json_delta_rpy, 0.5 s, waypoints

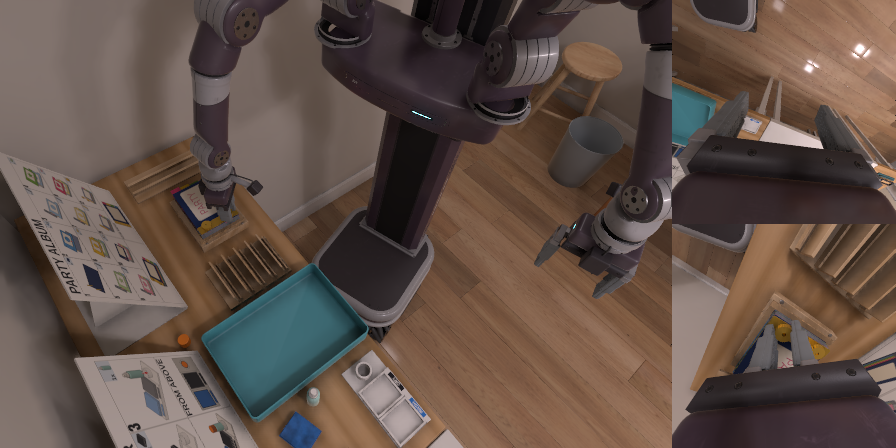R 448 -247 868, 0 0 -100, 88 47 0, 22. L 302 453 1110, 0 0 -100, 0 100 0, 94. Base. Camera 836 280 1765, -48 -27 -83, -56 83 6

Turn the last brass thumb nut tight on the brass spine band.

{"right": {"position": {"x": 0.0, "y": 0.2, "z": 0.2}, "rotation": {"roll": -0.1, "pitch": 0.0, "yaw": -64.6}, "grip": 0.00}, "left": {"position": {"x": 0.1, "y": 0.1, "z": -0.1}}, "base": {"forward": 0.1, "left": 0.0, "turn_left": 0.0}}
